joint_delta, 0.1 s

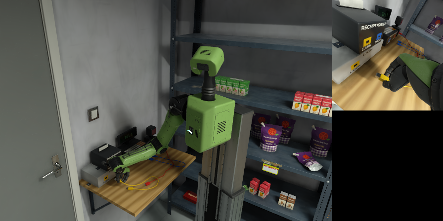R joints 0 27 89 -113 150, 323 -431 70, 14 -15 -98, -88 -48 -5, 10, tips 15 34 124, 21 60 126, 3 58 125, -13 55 122. Torso joints 878. Base. Camera 855 749 1057, -56 -74 -38, -80 60 1

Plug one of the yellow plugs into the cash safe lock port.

R523486464496541490t501515495i499490497m500496498r500499500 B500500500
